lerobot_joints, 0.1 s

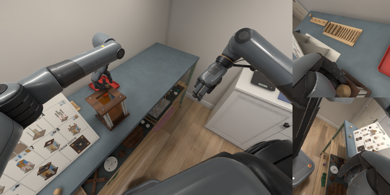R joints -14 76 27 114 122 -101 -76, 369 -401 244, -1 1 -100, -17 99 1, 54, tips 17 11 123, 27 82 125, 6 82 125, -13 40 67. L joints 84 19 -72 62 78 -106 156, 646 8 201, 4 -30 -95, 14 -94 30, 31, tips 17 -23 123, 26 -70 125, 6 -70 124, -13 -40 66. Torso joints 740. Base. Camera 123 -29 641, 61 -23 -76, -35 -94 0
{"right_j1.pos": -14.2, "right_j2.pos": 76.4, "right_j3.pos": 27.2, "right_j4.pos": 113.9, "right_j5.pos": 121.6, "right_j6.pos": -101.2, "right_j7.pos": -75.9, "right_grip.pos": 57, "right_thumb_x.pos": 16.7, "right_thumb_y.pos": 11.1, "right_thumb_z.pos": 123.5, "right_index_x.pos": 26.7, "right_index_y.pos": 81.9, "right_index_z.pos": 124.6, "right_middle_x.pos": 5.6, "right_middle_y.pos": 81.7, "right_middle_z.pos": 124.9, "right_ring_x.pos": -13.1, "right_ring_y.pos": 40.1, "right_ring_z.pos": 66.6, "left_j1.pos": 83.8, "left_j2.pos": 19.4, "left_j3.pos": -71.9, "left_j4.pos": 62.2, "left_j5.pos": 77.6, "left_j6.pos": -106.0, "left_j7.pos": 155.7, "left_grip.pos": 32, "left_thumb_x.pos": 17.2, "left_thumb_y.pos": -23.1, "left_thumb_z.pos": 123.2, "left_index_x.pos": 25.6, "left_index_y.pos": -70.3, "left_index_z.pos": 124.8, "left_middle_x.pos": 5.6, "left_middle_y.pos": -70.2, "left_middle_z.pos": 124.4, "left_ring_x.pos": -13.1, "left_ring_y.pos": -40.1, "left_ring_z.pos": 66.4, "t1.pos": 739.7, "forward.pos": 0.0, "left.pos": 0.0, "turn_left.pos": 0.0}

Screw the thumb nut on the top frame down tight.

{"right_j1.pos": -14.2, "right_j2.pos": 76.4, "right_j3.pos": 27.2, "right_j4.pos": 113.8, "right_j5.pos": 121.6, "right_j6.pos": -101.2, "right_j7.pos": -75.9, "right_grip.pos": 57, "right_thumb_x.pos": 16.8, "right_thumb_y.pos": 11.3, "right_thumb_z.pos": 123.5, "right_index_x.pos": 27.1, "right_index_y.pos": 82.4, "right_index_z.pos": 124.6, "right_middle_x.pos": 5.6, "right_middle_y.pos": 81.0, "right_middle_z.pos": 124.9, "right_ring_x.pos": -13.2, "right_ring_y.pos": 40.3, "right_ring_z.pos": 66.5, "left_j1.pos": 83.7, "left_j2.pos": 19.5, "left_j3.pos": -72.0, "left_j4.pos": 62.5, "left_j5.pos": 77.4, "left_j6.pos": -105.9, "left_j7.pos": 155.8, "left_grip.pos": 32, "left_thumb_x.pos": 17.3, "left_thumb_y.pos": -22.9, "left_thumb_z.pos": 123.2, "left_index_x.pos": 25.5, "left_index_y.pos": -70.3, "left_index_z.pos": 124.8, "left_middle_x.pos": 5.6, "left_middle_y.pos": -69.4, "left_middle_z.pos": 124.3, "left_ring_x.pos": -13.3, "left_ring_y.pos": -40.1, "left_ring_z.pos": 66.1, "t1.pos": 739.7, "forward.pos": 0.0, "left.pos": 0.0, "turn_left.pos": 0.0}
